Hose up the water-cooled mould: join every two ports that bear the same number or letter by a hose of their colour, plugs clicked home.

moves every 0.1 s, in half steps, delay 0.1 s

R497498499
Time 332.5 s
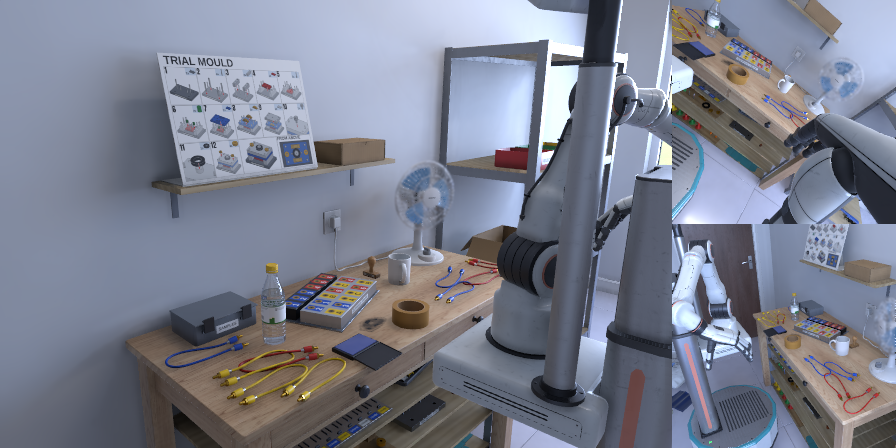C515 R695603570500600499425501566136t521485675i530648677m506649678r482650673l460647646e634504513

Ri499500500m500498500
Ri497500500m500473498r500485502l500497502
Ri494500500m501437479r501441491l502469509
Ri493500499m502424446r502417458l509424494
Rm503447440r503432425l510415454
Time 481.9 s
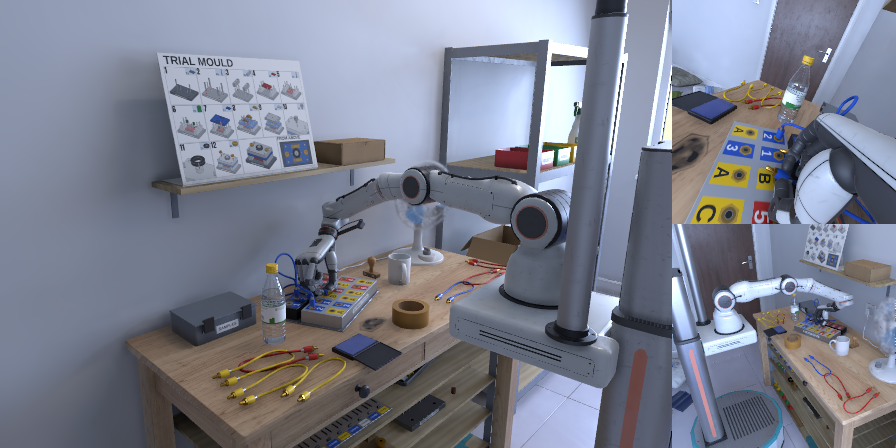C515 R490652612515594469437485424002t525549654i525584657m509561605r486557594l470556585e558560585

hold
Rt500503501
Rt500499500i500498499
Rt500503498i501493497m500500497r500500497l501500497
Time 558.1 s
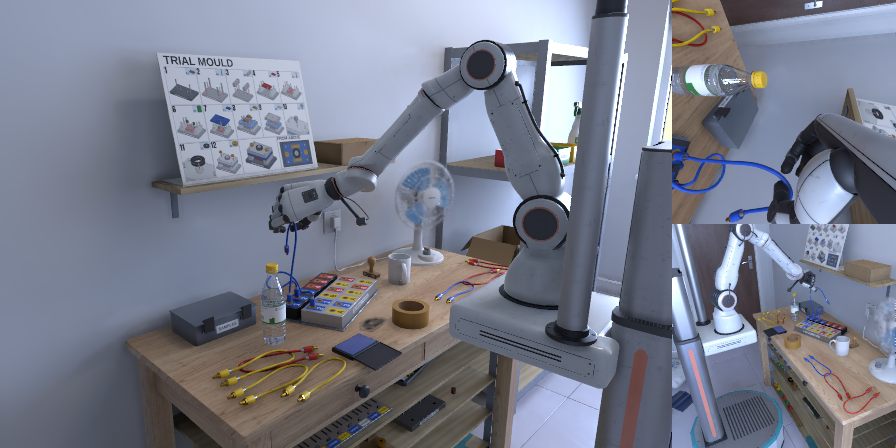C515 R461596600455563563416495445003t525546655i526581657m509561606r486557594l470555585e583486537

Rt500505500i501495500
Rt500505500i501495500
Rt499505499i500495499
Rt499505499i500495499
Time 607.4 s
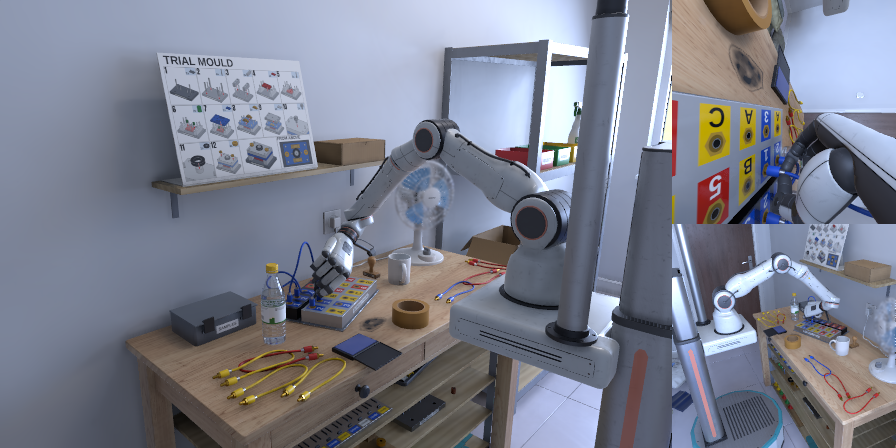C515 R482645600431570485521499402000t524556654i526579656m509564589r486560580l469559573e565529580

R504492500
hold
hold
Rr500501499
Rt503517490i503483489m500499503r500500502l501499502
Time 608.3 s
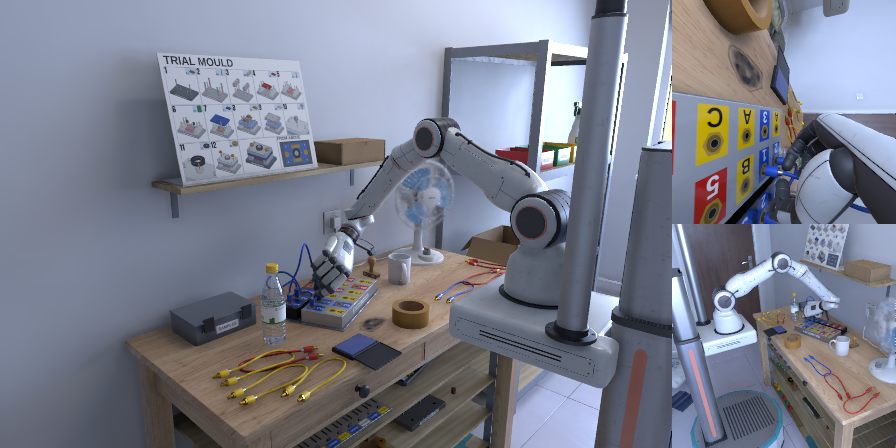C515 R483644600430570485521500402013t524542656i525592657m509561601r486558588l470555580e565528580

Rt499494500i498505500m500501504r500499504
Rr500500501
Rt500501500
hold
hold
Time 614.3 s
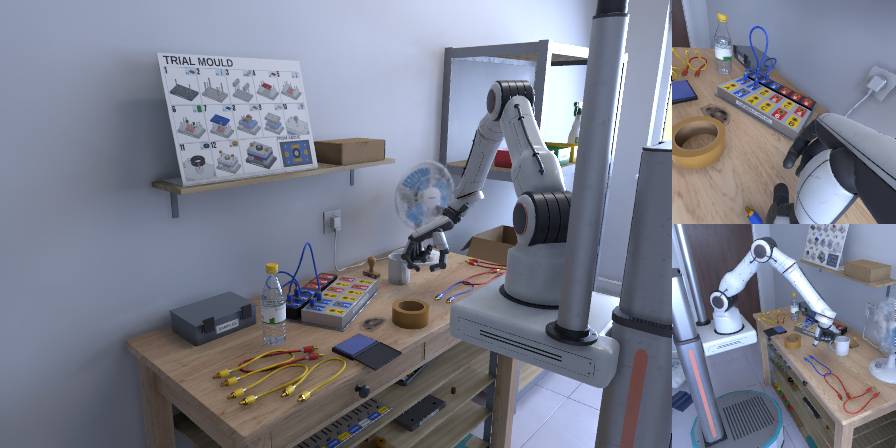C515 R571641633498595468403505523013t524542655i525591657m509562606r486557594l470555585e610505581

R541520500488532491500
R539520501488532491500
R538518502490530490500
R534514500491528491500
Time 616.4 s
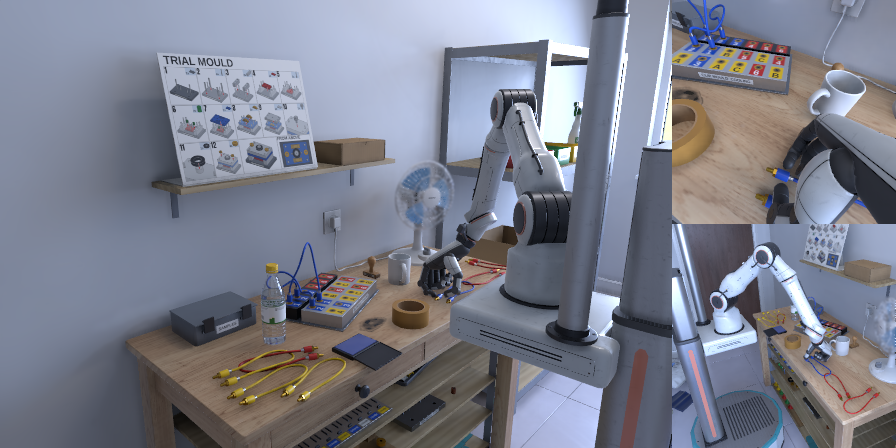C515 R582661627497589455421525555012t524542655i525589656m509562606r486557594l470555585e614510585

R486502508507506508500i499503501
R486504508509510511500
R488504507510514515500i499503502
R491504505509512513500i499504502
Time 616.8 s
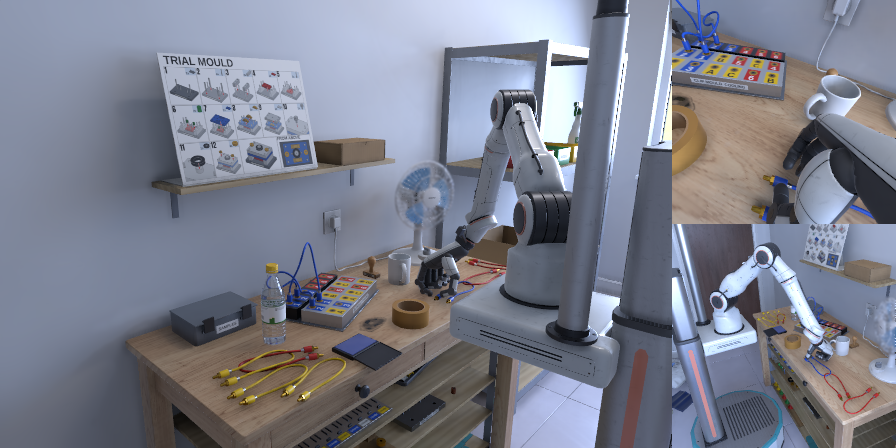C515 R579661629490591460422518560012t524542655i525589655m509562606r486557594l470555585e614510586

R496502502507506508500
R498502501i499504502
Rt500501500
hold
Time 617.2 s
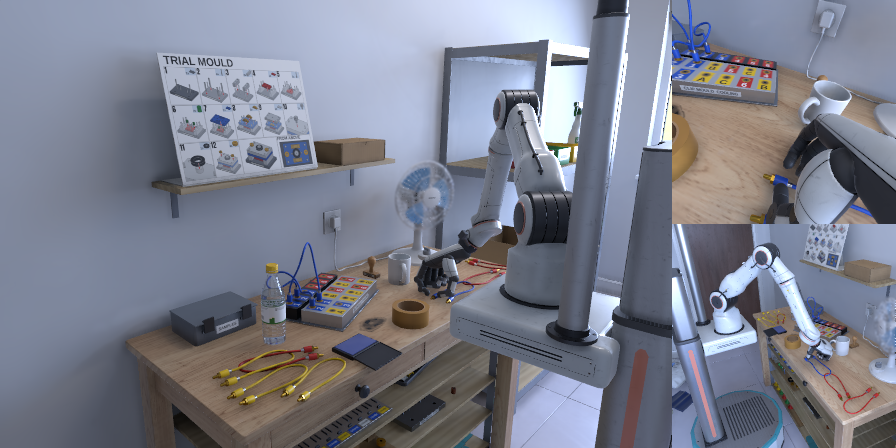C515 R577662631482592465425510565013t524542655i524591656m509562606r486557594l470555585e616511586

Rt500503500i500500501
R502502495t500501500i501496500
R505502493i501495500
R507502492i500495500
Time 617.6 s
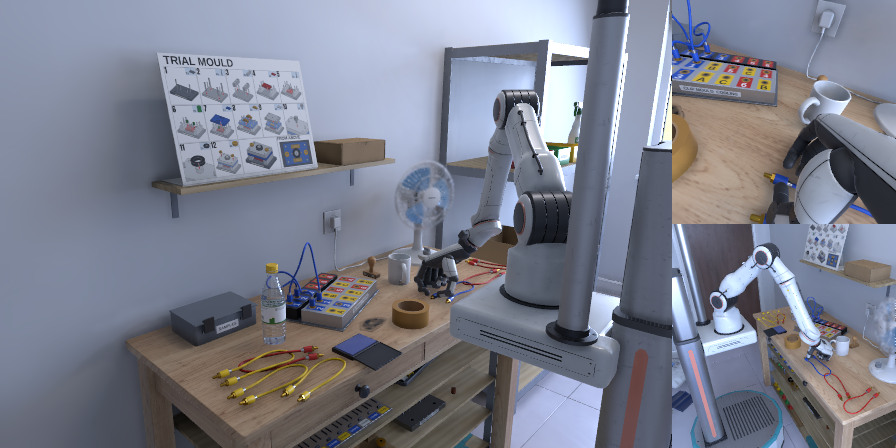C515 R577662631483592465425510565011t525543655i525590657m509562606r486557594l470555585e616510586

Ri500495500
Ri500495500
Ri501495500
Ri501495500
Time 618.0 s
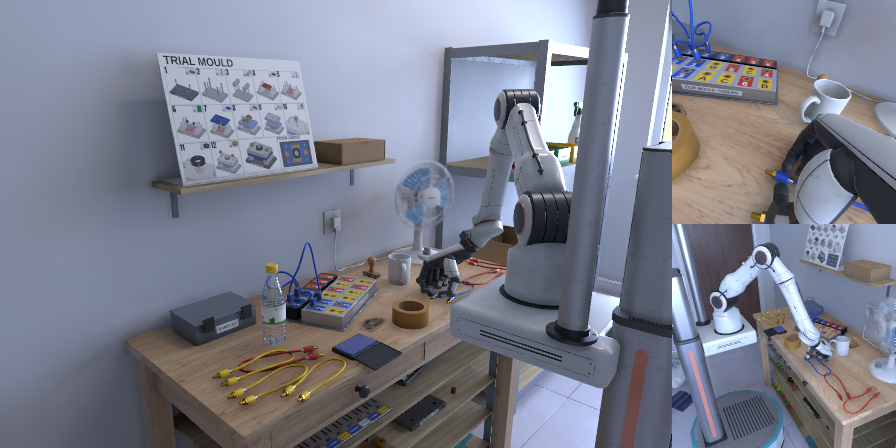C515 R578662630483592465425511565008t525543655i525584657m509562605r486557594l470555585e616510585

Ri501495500
Ri500495500
Ri500495500
Rt500505499i500498498
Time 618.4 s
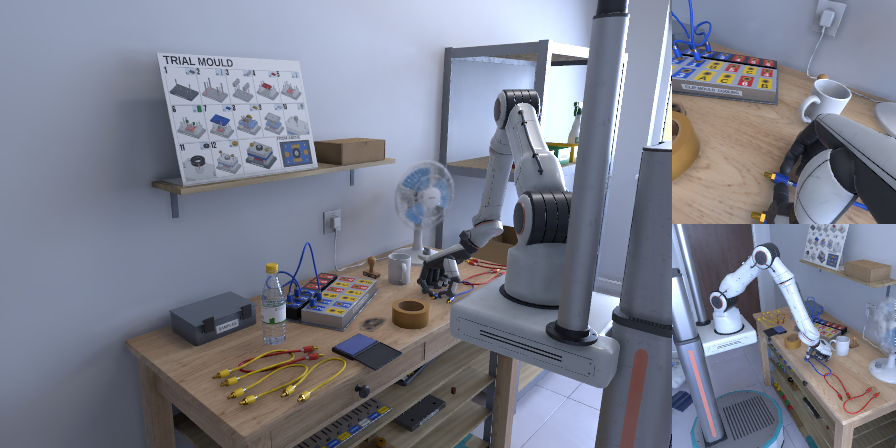C515 R578662630483592465425511565005t525543655i526578657m509562605r486557594l470555585e616510586

Rt500510497i501494496m500500496r500500497l500501497
Rt501514495i502491494m500499495r500500496l501500496
Rt501513495i502489494m500500495r500500496l501501496
R499494498t501513496m500500495r500500496l501501496
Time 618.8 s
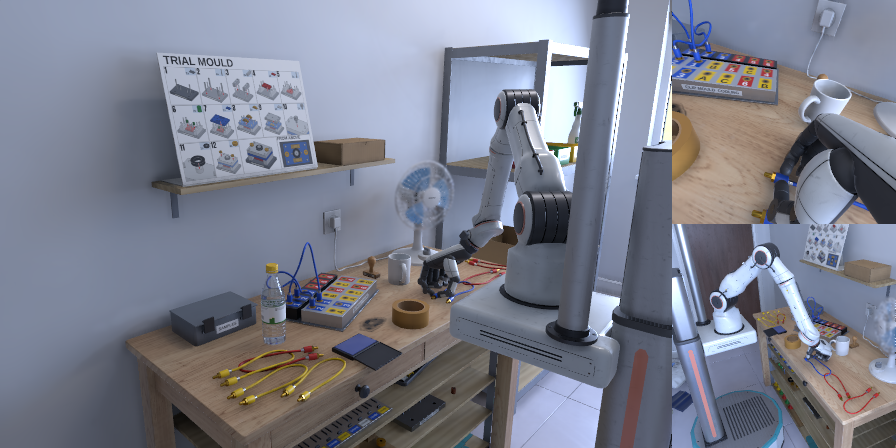C515 R578662630483592465425511565001t525546654i526576656m509561602r486557591l470556582e616510586

R499484498m500500495r500500496l501501496
R499474498t500510497i502491496m500500496r500501496
R501468497t500505498i501494497m500500496r500501496l500501497
R499474498i501494497m500500496r500501496l500501497
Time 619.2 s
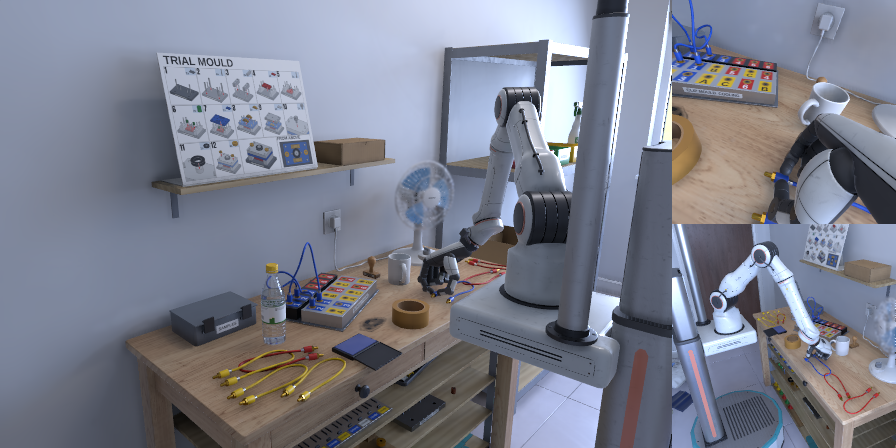C515 R578659630482592465425510565000t525547655i526576657m509561596r486557586l470557577e616508584

Rm500500496r499501496l500501497
Rm500501497r499501497l500501497
R502500499
R502498499t500506497m500502498r500502498l500501499
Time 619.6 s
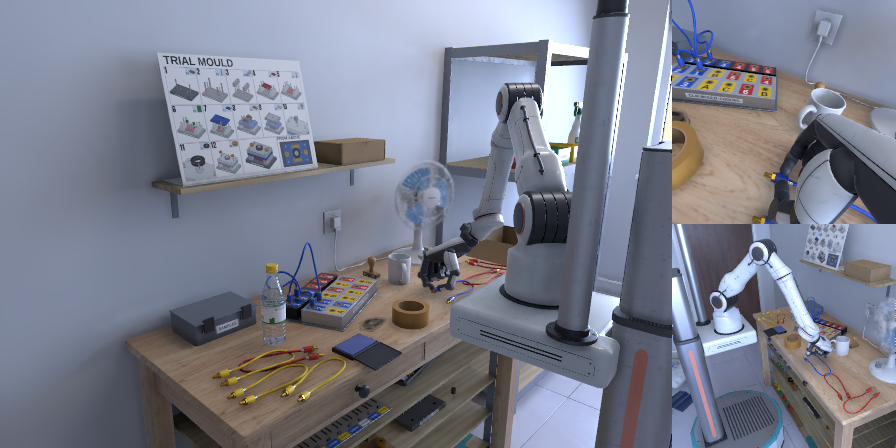C515 R578656630482592465425510565001t525547655i526576657m510562591r486558581l469558574e616506582

R501482497t501511495i502490494m500501500r500502500
R499464498t502515493i503486492r500502500
R500446500499500498500m499500500r500501499
R501438497t502519492i503482490
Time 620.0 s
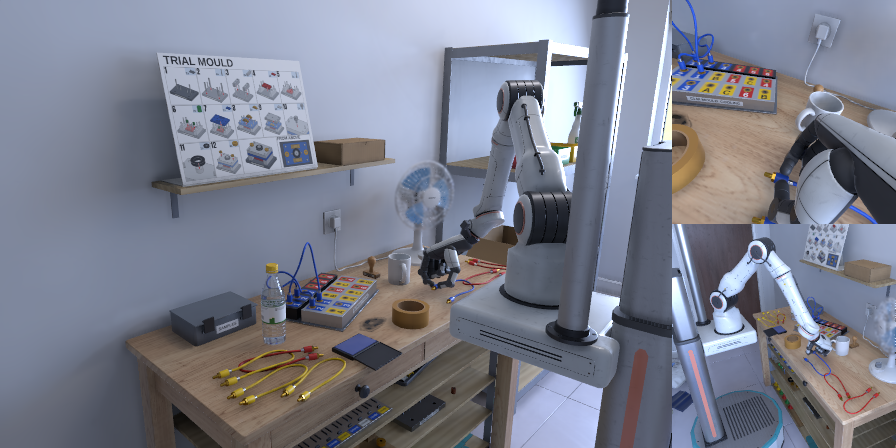C515 R578652630482592465425510565001t525547655i527576657m510563590r486560581l469559573e616504580

R501432497497498499500t502522489i503480487
R503432496497496499500t502525487i503477485
R503432496497496499500t503528485i505474482m501501499r499501499
R503432496496496497500t504531483i506472480
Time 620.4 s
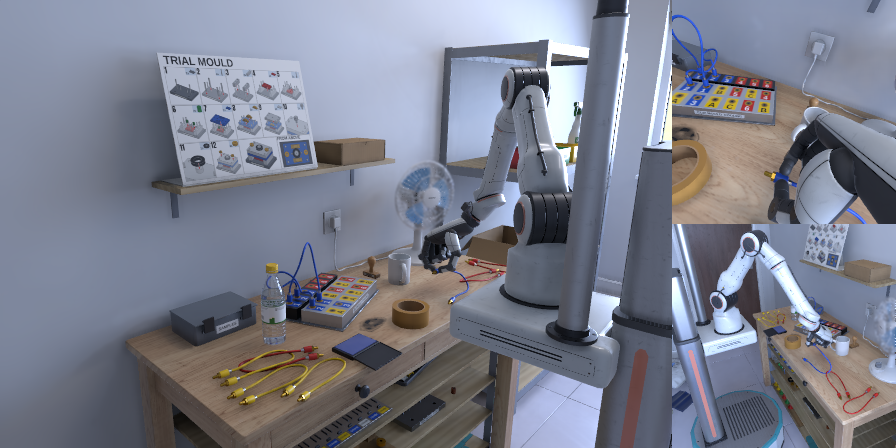C515 R578638630484592464424512564001t525547655i527576657m509563590r486561580l469559572e616496571

R502432495496496497500t504532481i506471478
R500432496496496497500
R497432495t504532481
R495432496497496499500
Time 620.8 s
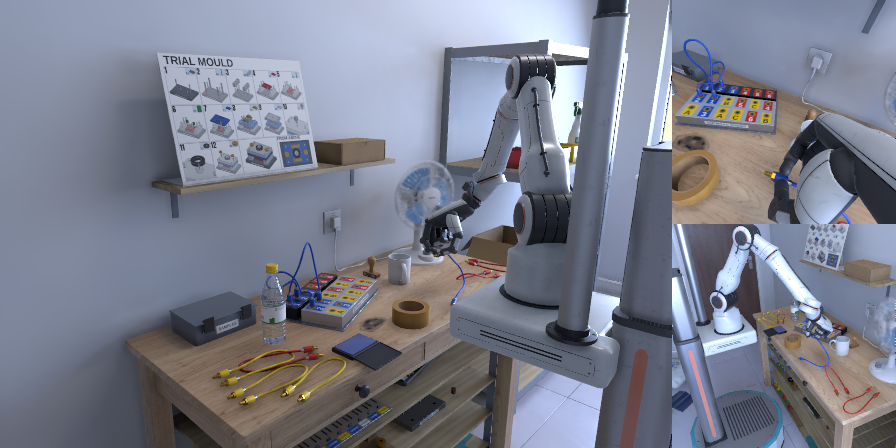C515 R579624629486591462423514562001t525548655i527576657m510564589r485561579l469559572e615490562

R493432495496496497500
R491432496496496497500
R488432495496496497500
R485434494497496499500
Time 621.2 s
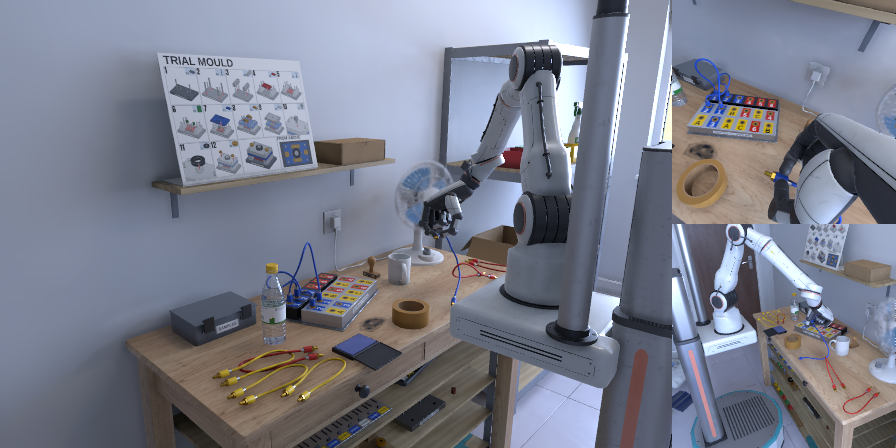C515 R578609628489591460422517560001t525548655i527576657m510564589r485561579l469559572e614486554

R485434494497496499500
R484434493
R481434494497498499500
R477436492496496497500
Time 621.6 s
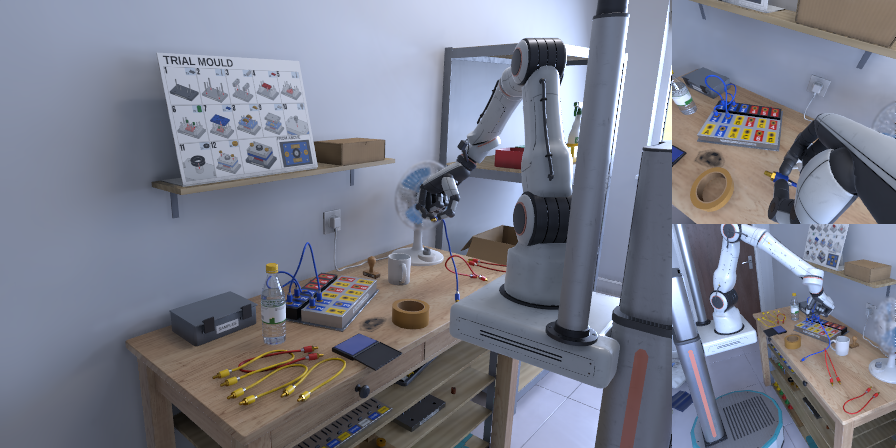C515 R575595627491591459421518558001t525548655i527576657m510564589r485561579l469559572e613483547

R476436493
R471438493497498499500
R464442492
R458450491
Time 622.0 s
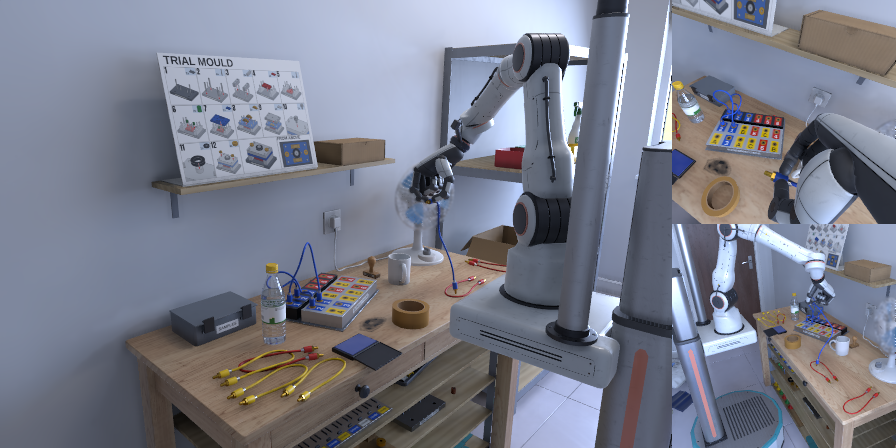C515 R570581626493590457420521556001t525548655i527576657m510564589r485561579l469559572e612481542

R450466491
R442486491
R442496491
R450498491
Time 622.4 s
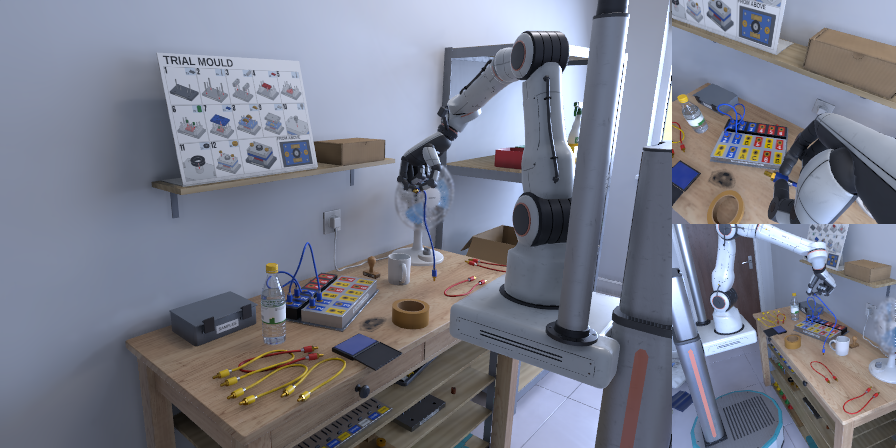C515 R559573624494590457420521556001t525548655i527576657m510564589r485561579l469559572e610481540

R471498493
Ri506471479
R502498499t503529483i505474481l500500499
Rt503525486i505477485m500500498r500501498l500501498
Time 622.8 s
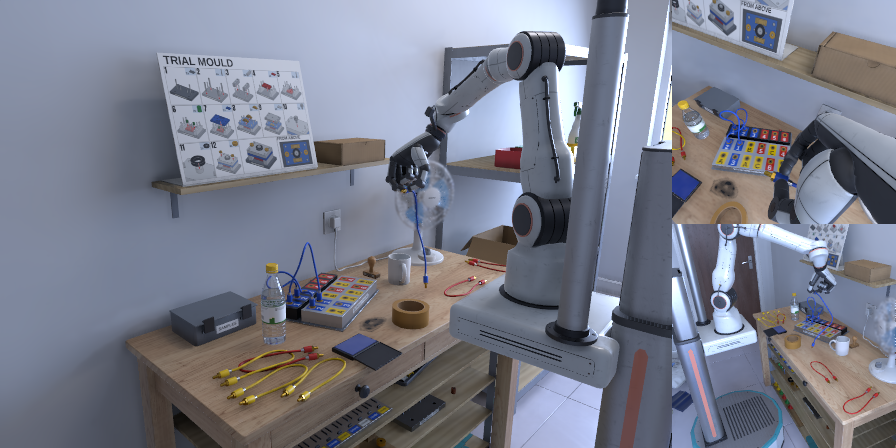C515 R551573623494590456420521556001t525548655i527576657m510564589r485561579l469559572e608481540

Rt502521489i504481488m500501497r500501497
Rt502516492i503485491r500501498
Rm499500500r500501500l501500500
hold
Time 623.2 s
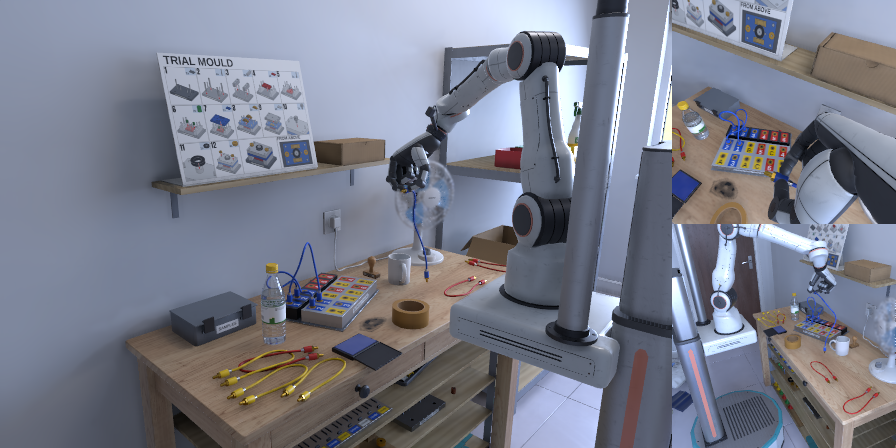C515 R551573623493590456420521556001t525548655i526576657m510565586r486562577l468560570e609481540

Rt501516492m500499502r500500501l501499501
hold
hold
hold
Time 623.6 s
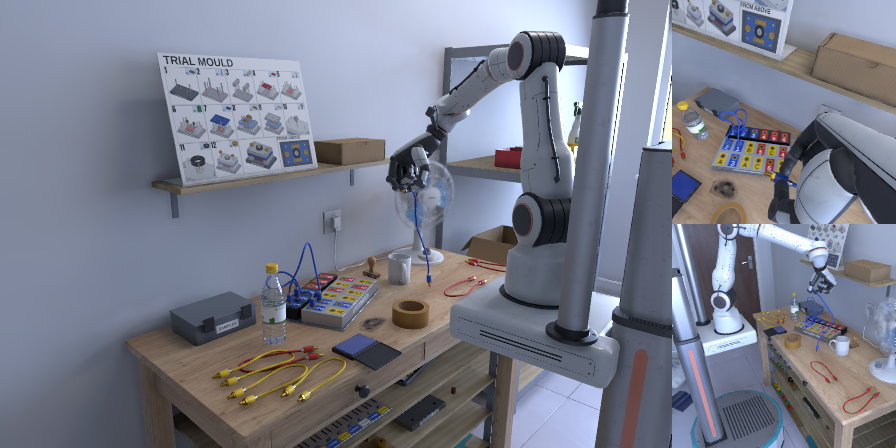C515 R552573623493590456420521556001t525548655i526576657m509564588r486562578l469560571e609481540

hold
hold
hold
hold
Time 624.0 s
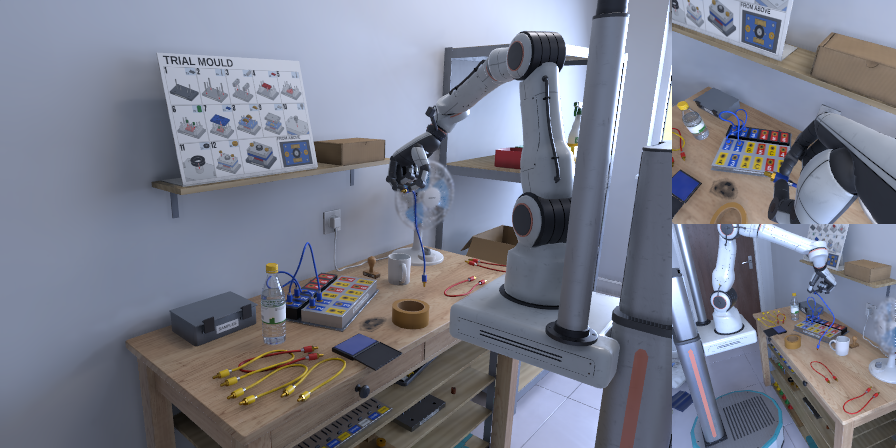C515 R552573623493590456420521556001t525548655i526576657m509564588r486562579l469560571e609481540

hold
hold
hold
hold
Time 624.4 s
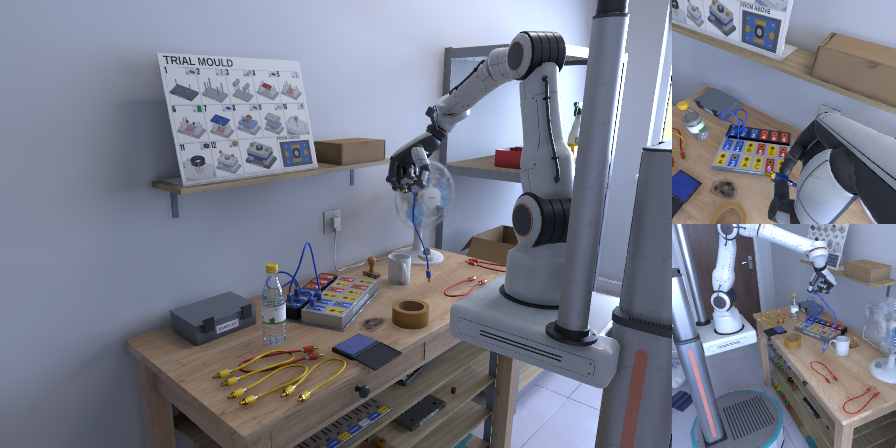C515 R552573623493590456420521556001t525548655i526576657m509564588r486562579l469560571e609481540

hold
hold
hold
hold
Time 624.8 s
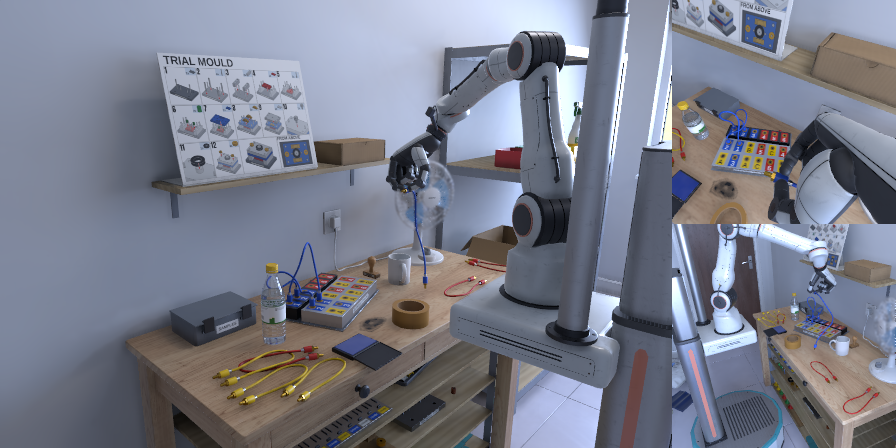C515 R552573623493590456420521556001t525548655i526576657m509564588r486562579l469560571e609481540

hold
hold
hold
hold
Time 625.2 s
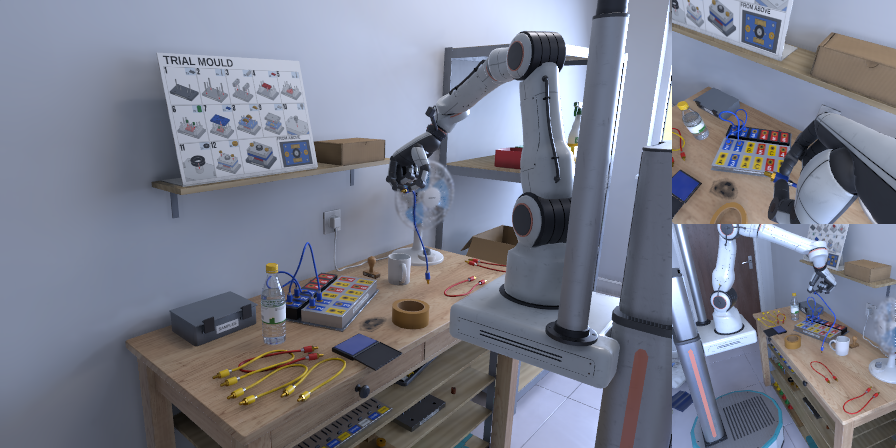C515 R552573623493590456420521556001t525548655i526576657m509564588r486562579l469560571e609481540

hold
hold
hold
hold
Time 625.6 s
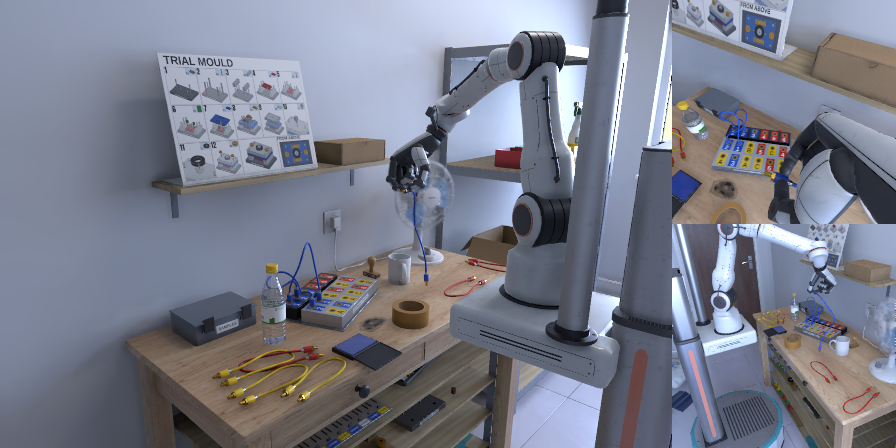C515 R552573623493590456420521556001t525548655i526576657m509564588r486562579l469560571e609481540

hold
hold
hold
hold
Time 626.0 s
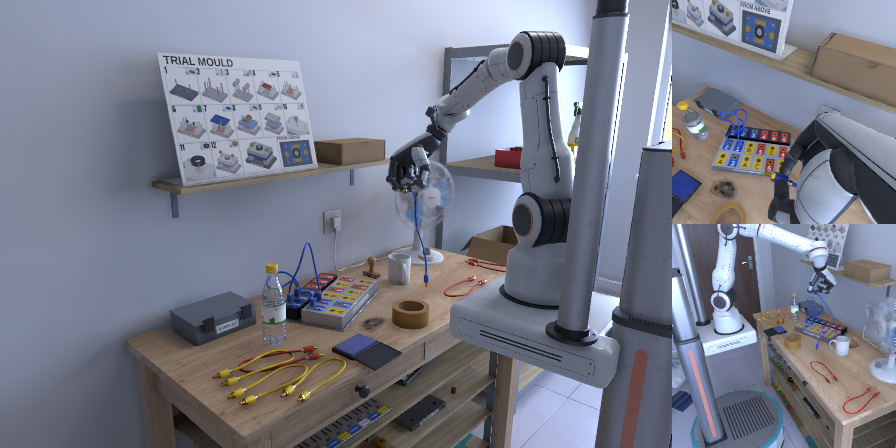C515 R552573623493590456420521556001t525548655i526576657m509564588r486562579l469560571e609481540

hold
hold
hold
hold
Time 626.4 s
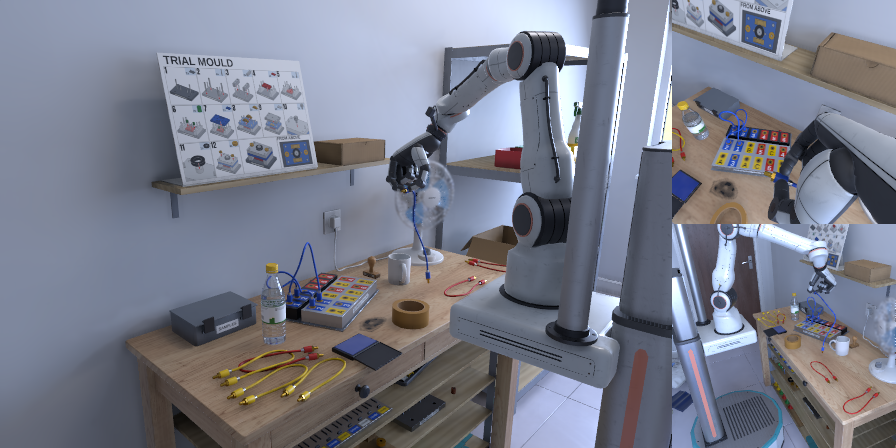C515 R552573623493590456420521556001t525548655i526576657m509564588r486562579l469560571e609481540

hold
hold
hold
hold
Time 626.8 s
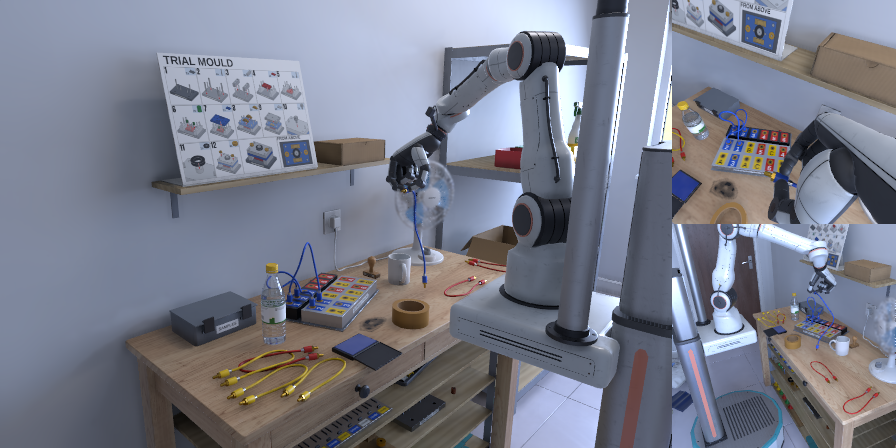C515 R552573623493590456420521556001t525548655i526576657m509564588r486562579l469560571e609481540

hold
hold
hold
hold
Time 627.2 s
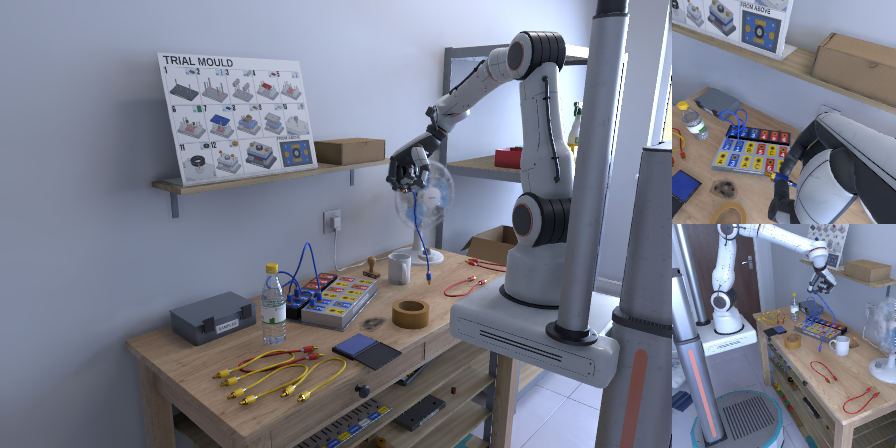C515 R552573623493590456420521556001t525548655i526576657m509564588r486562579l469560571e609481540

hold
Rt502517491i503486492m500500501l501500501
hold
hold
